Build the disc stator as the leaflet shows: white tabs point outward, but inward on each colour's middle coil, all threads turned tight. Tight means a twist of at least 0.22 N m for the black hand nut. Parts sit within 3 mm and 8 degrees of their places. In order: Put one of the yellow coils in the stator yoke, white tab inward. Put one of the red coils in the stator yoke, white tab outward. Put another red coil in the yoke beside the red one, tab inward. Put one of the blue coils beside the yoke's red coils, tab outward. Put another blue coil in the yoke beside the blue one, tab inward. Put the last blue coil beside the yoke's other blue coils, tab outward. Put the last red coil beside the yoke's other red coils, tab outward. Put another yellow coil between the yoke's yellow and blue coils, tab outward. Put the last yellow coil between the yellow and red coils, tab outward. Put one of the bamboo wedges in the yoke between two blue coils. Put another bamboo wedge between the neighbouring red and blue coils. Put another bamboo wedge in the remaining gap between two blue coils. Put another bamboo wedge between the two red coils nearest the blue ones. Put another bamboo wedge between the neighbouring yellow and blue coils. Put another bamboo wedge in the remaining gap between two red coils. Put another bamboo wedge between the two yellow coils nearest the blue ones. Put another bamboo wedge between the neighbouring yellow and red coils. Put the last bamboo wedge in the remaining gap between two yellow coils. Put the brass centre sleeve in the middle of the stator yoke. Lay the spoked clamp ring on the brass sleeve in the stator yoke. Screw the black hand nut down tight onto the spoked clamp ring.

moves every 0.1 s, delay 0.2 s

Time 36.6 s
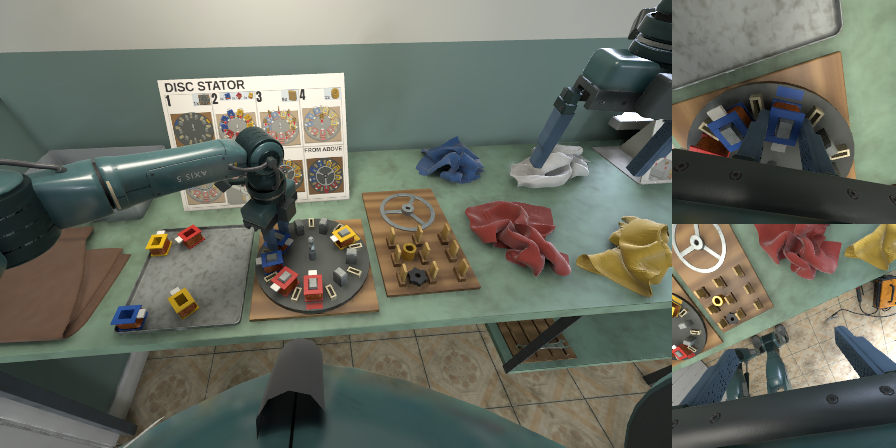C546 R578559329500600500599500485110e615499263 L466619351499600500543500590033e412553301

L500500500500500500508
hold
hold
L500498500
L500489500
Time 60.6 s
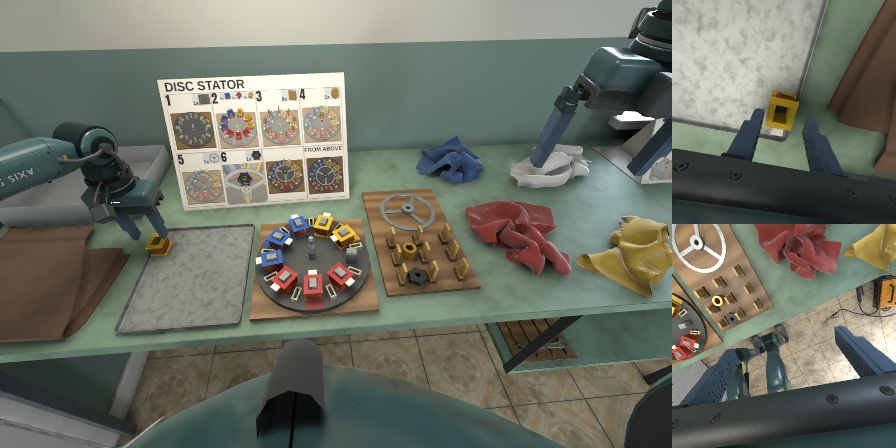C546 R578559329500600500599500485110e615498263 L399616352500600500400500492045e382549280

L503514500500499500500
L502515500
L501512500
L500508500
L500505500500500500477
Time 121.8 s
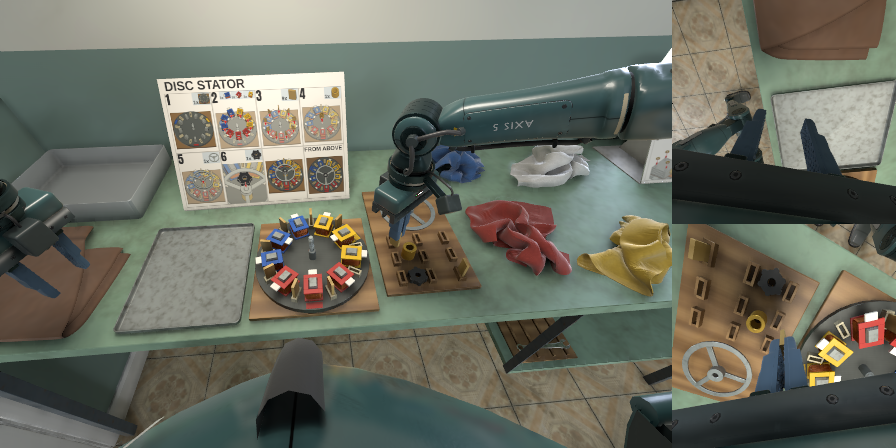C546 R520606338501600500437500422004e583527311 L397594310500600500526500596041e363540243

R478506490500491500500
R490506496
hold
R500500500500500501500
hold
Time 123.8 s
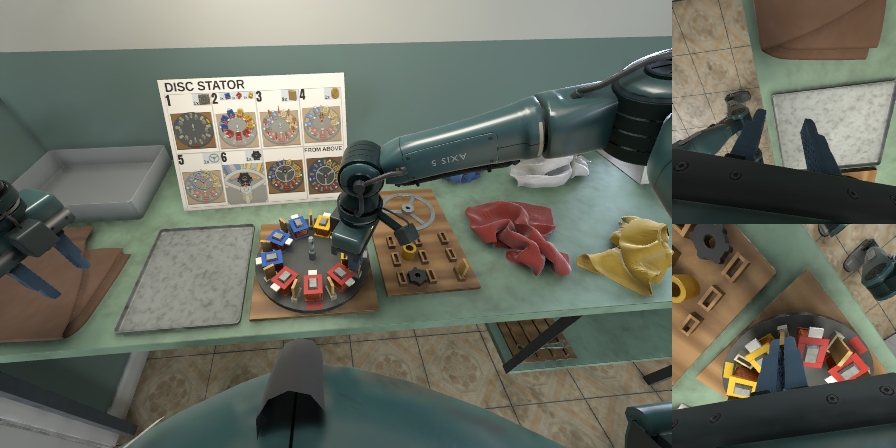C546 R506617332500600500458500409004e574532316 L397595310500600500526500596041e363540243

R500500500500500499510
R500500500500500499509
R500500500500500500500
hold
R501494500
R502483500
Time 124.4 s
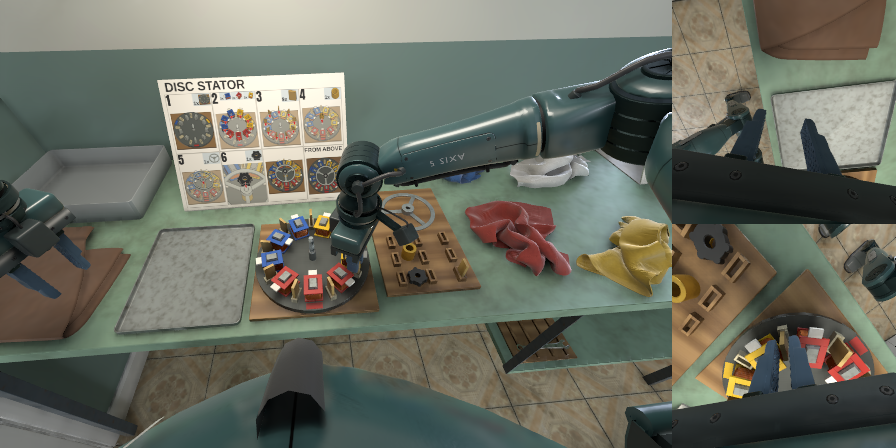C546 R506617331500600500458500409013e573532316 L397595310500600500526500596041e363540243

R513479500500507500503
R534484501500518500500
R551491502500527500500
R559497502500533500500
R562501501500536500500e548498471
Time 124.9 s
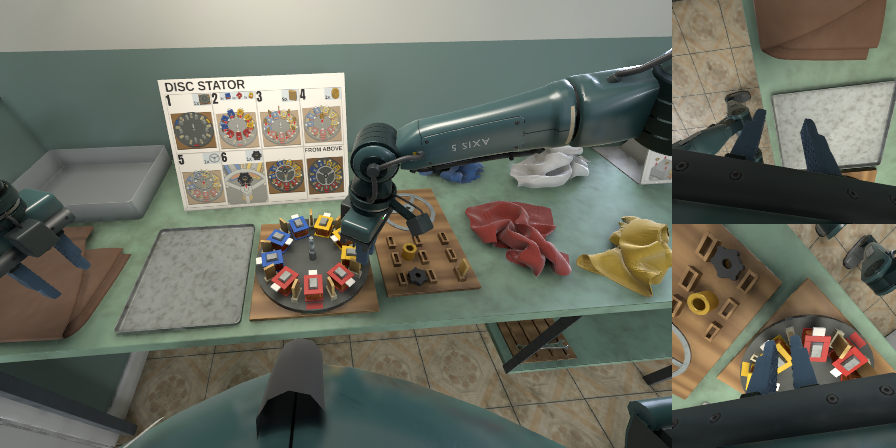C546 R516609332500600500442500418016e586528310 L397595310500600500526500596041e363540243

R563502501500537500500e546500467
R560503501500535500500e542505466
R556504501499532500500e534505468
R544506501499524499500e523505476
R528508501500514499500
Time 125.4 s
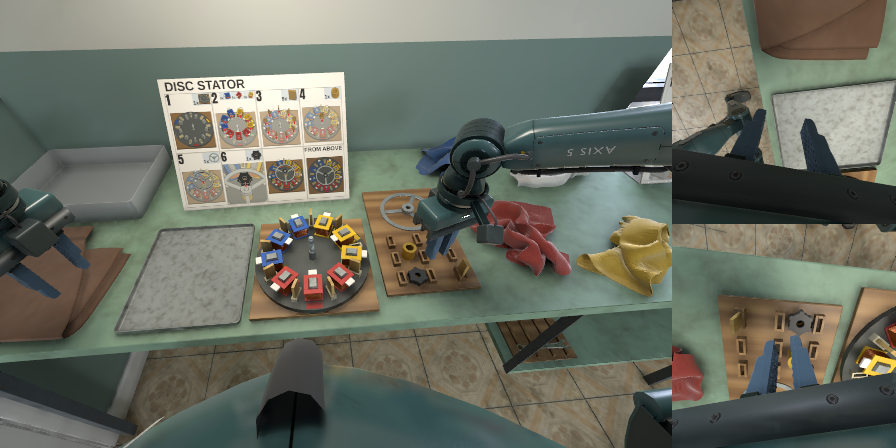C546 R549609333499600500404499471016e610528293 L397594310500600500526500596041e363540243

R514508501500506499500
hold
R501501500
hold
hold
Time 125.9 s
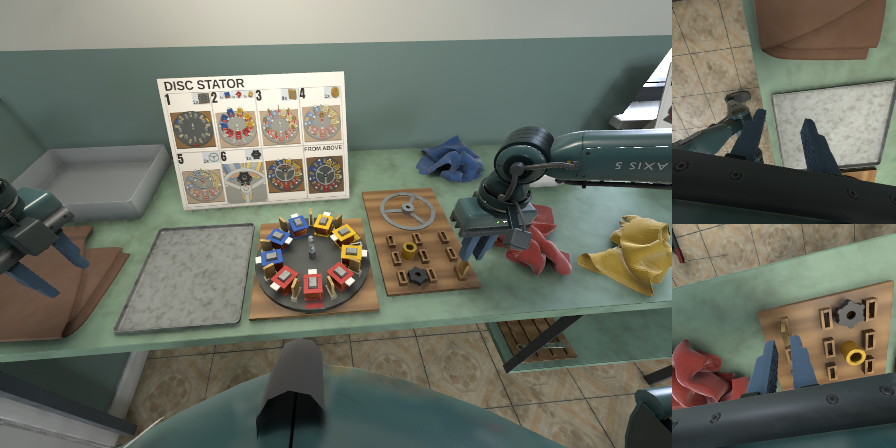C546 R560612333500600500401500490016e614530288 L397594310500600500526500596041e363540243

R499506500
R498512500501499500500
R499515500
R500514500
R500510500
R500506500500500500484
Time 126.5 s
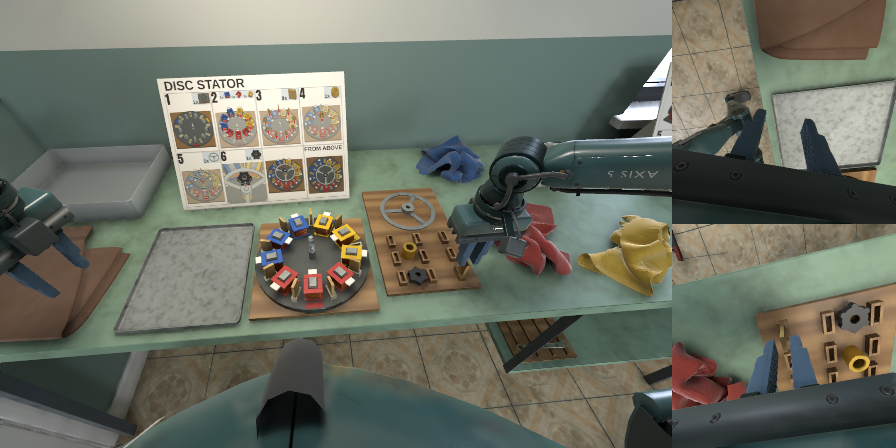C546 R559617333500600500401500489016e613532290 L397594310500600500526500596041e363540243

hold
hold
hold
hold
hold
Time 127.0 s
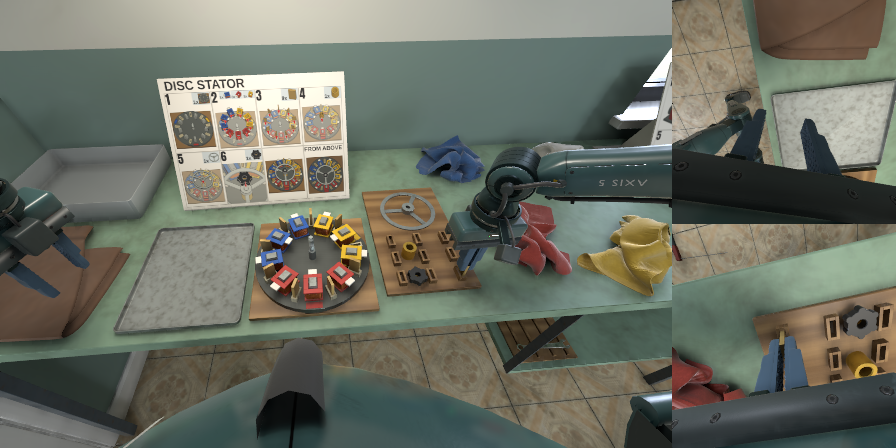C546 R559619333500600500401500489004e613533290 L397594310500600500526500596041e363540243

R500498500
R499489500
R496479501500497500500
R485477504500486500500
R473480507499474500500
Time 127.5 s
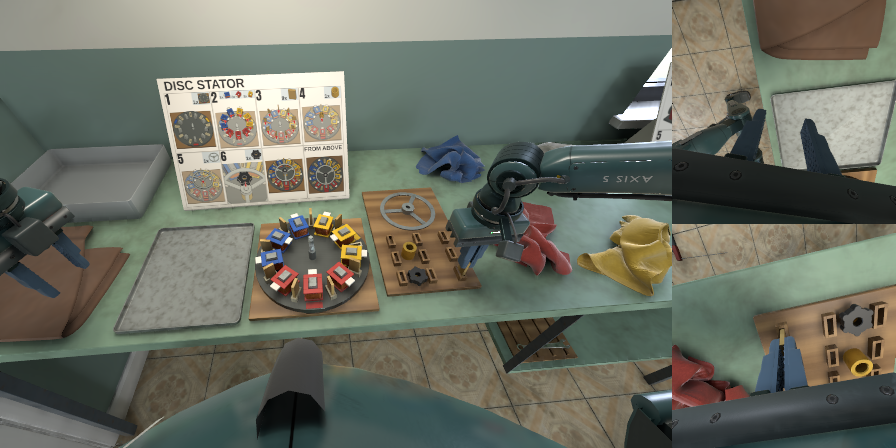C546 R559616333500600500401500489004e613532290 L397594310500600500526500596041e363540243

R465486510500466500500
R462492511500463500500
R462495510500463500500
R462495510500462500500
R462495510500462501500
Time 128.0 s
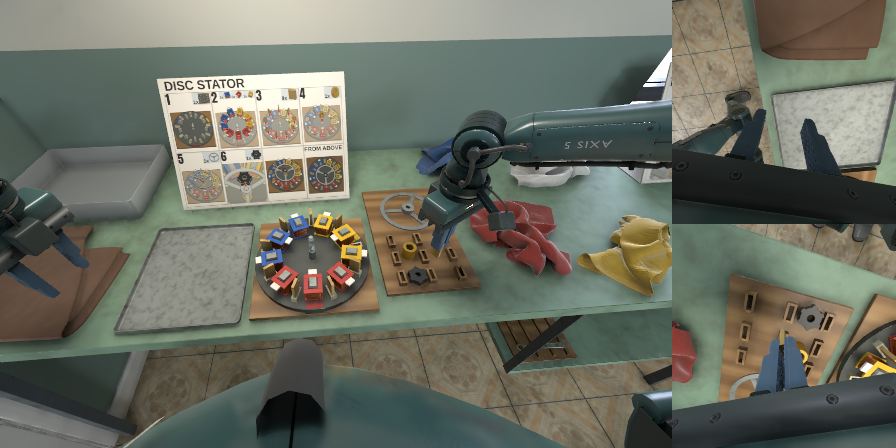C546 R543608337500600500421500439004e605529298 L397594310500600500526500596041e363540243

R462495510500462501500
R462495511500462500500e468498518
R462495511500462500500e466498517
R462497510501463500500
R464498510501465501500
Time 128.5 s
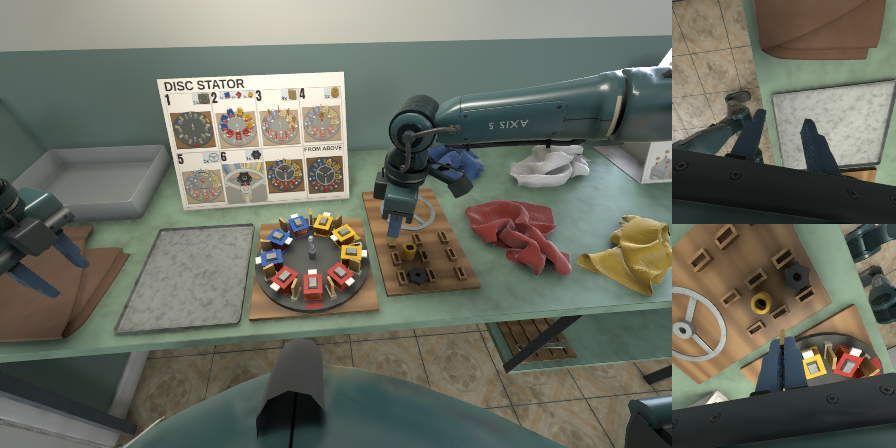C546 R522606343500600500481500402004e588529309 L397594310500600500526500596041e363540243

R473503508500476501500
R482506505500487500500
R491505502
hold
hold
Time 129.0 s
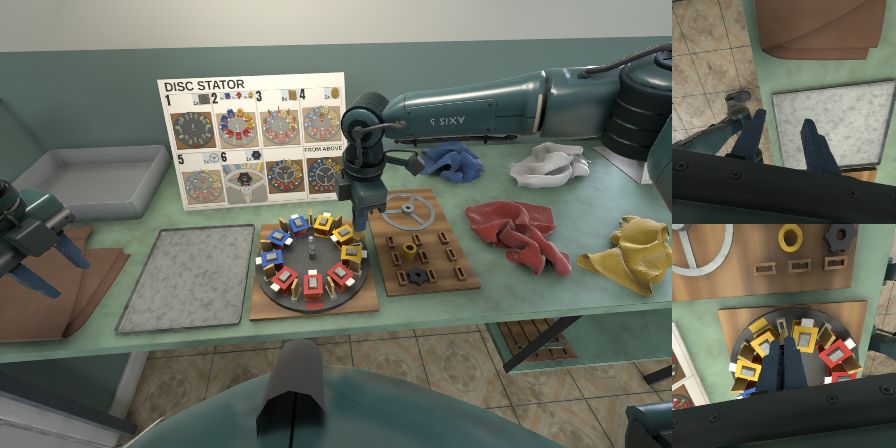C546 R507607347500600500526500404004e573531316 L397595310500600500526500596041e363540243

hold
hold
R501506501
R501512502
R501514502
R501512501
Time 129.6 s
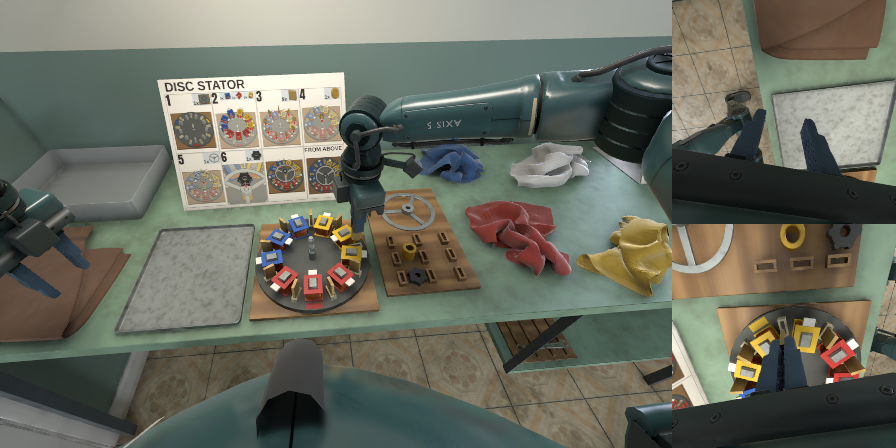C546 R507609347500600500526500403004e572533316 L397595310500600500526500596041e363540243

R500510500
R499508500
R500507500
R500507500
R500506500
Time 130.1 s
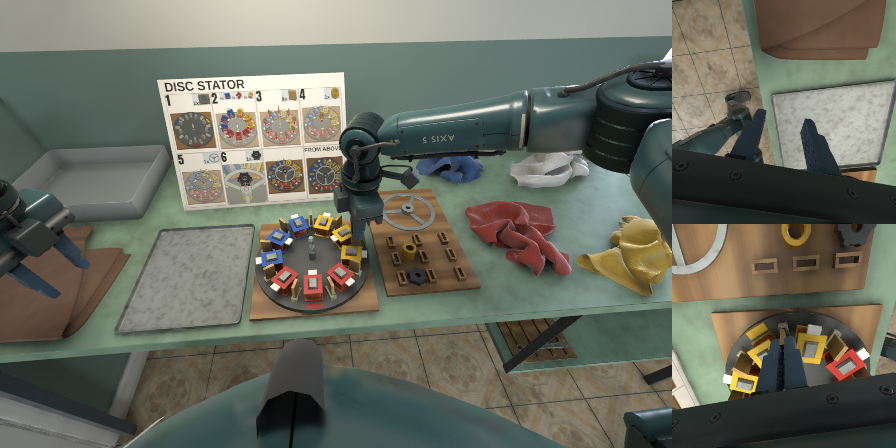C546 R508615348500600500526500403004e572535316 L397595310500600500526500596041e363540243

R500504500
R500502500
hold
hold
R500500500500500500510
R500500500500500500509
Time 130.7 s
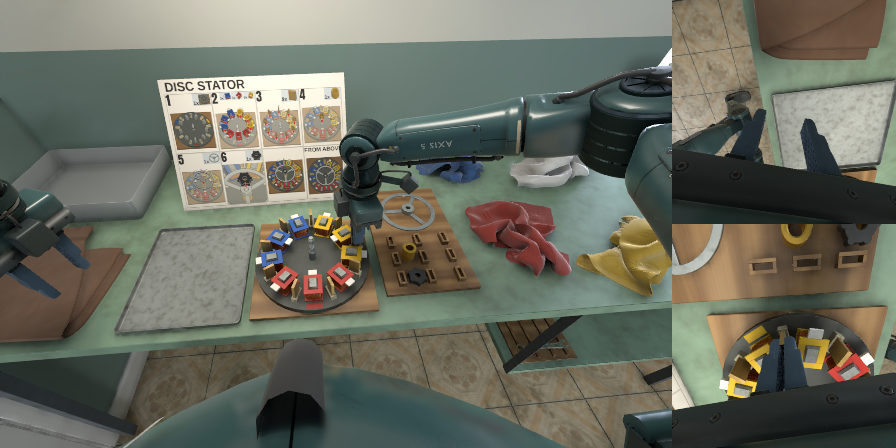C546 R507616348500600500526500403004e571536317 L397595310500600500526500596041e363540243

hold
hold
R501494500
R503483500
R516480499500498500526
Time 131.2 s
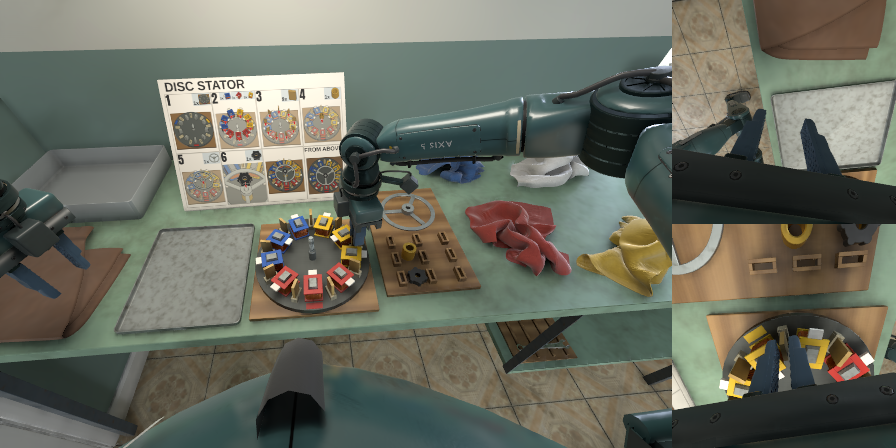C546 R508616348500600500526500403013e572536316 L397595310500600500526500596041e363540243

R538488496500496500500
R553499495499495500500e544495483
R556507495499494500500e544499480
R544512496500495500500e533502483
R527516498500497500500
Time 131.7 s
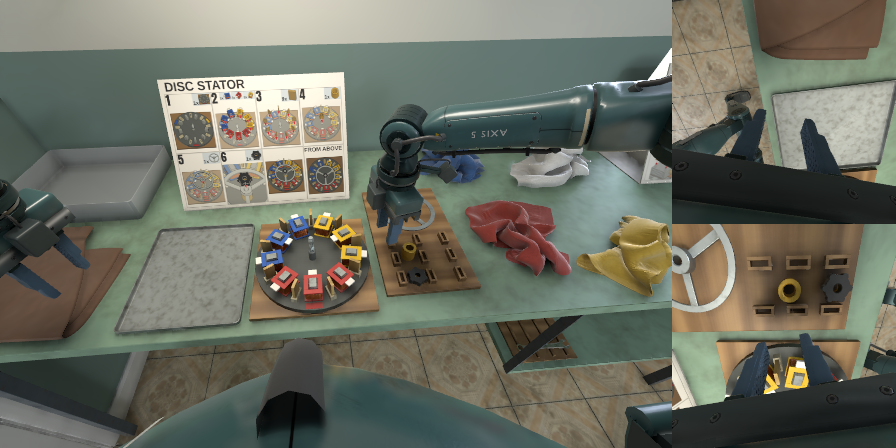C546 R528611346500600500533500406039e589532309 L397595310500600500526500596041e363540243

R512513499
R504507500
hold
R500500500
hold
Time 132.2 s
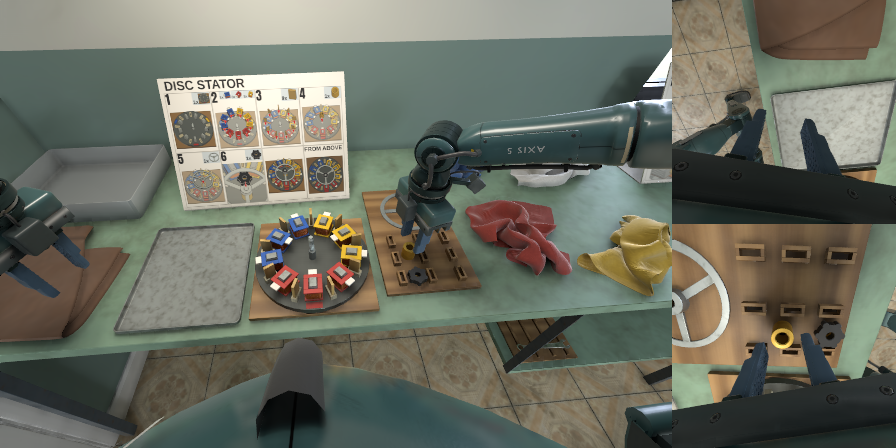C546 R535616345500600500536500407039e594534307 L397594310500600500526500596041e363540243

R500503500
R500509501
R500514501
R500516501
R500513501
R500509500
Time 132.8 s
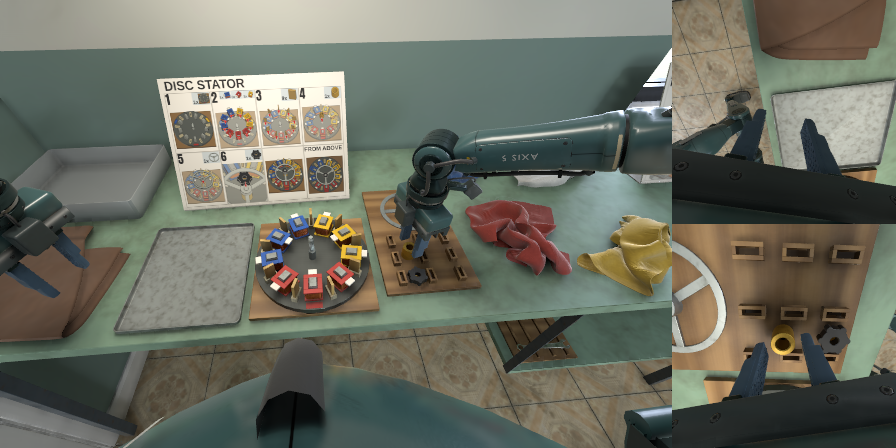C546 R535621345500600500535500407039e593537307 L397594310500600500526500596041e363540243

R500504500500500500477
R500501500
R500500500
hold
hold
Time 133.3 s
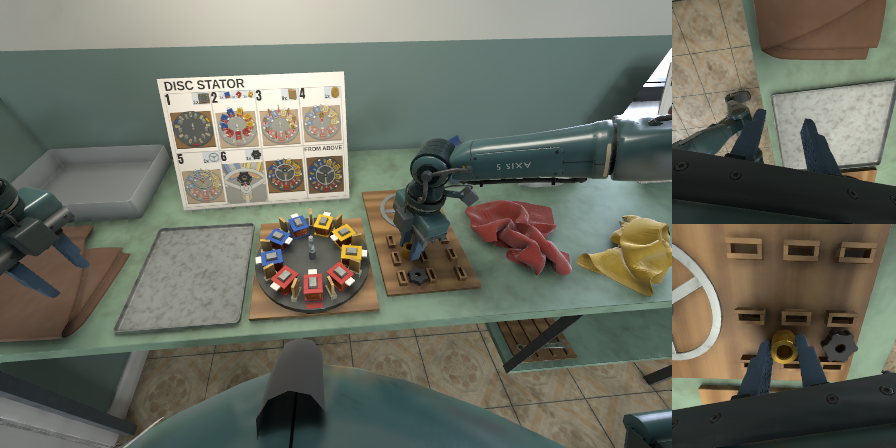C546 R535624346500600500535500407027e593538308 L397594310500600500526500596041e363540243

hold
R500493500
R500481500
R493467500
R483455498
R467458497
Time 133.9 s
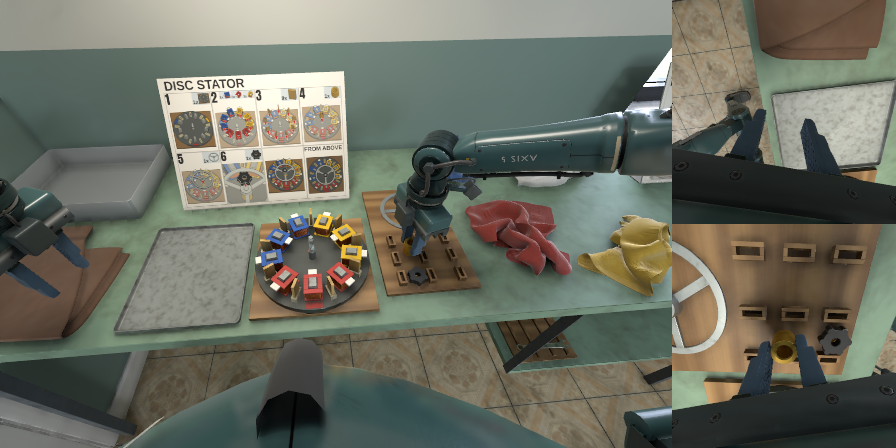C546 R534616346499600500535500406027e594535307 L397594310500600500526500596041e363540243

R449472496e465485516
R438485495e452490520
R434490495e447494518
R436493494
R440494495
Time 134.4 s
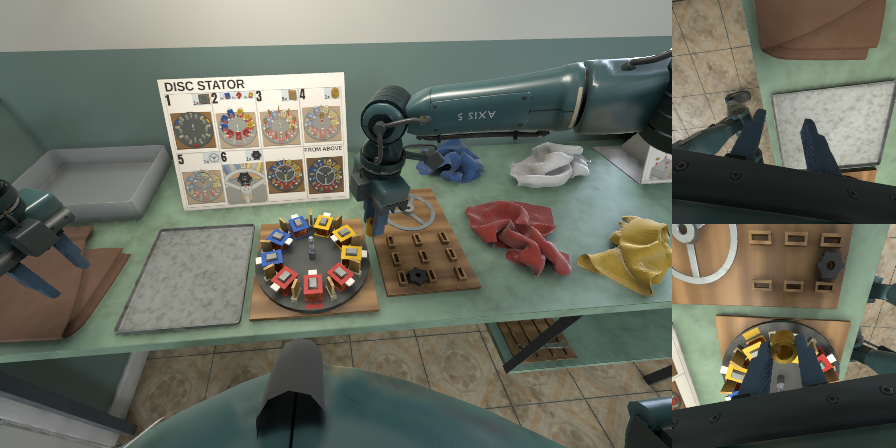C546 R507602343500600500535500406027e574528315 L397595310500600500526500596041e363540243

R452498496
R469505497
R483506498
R494503500
hold
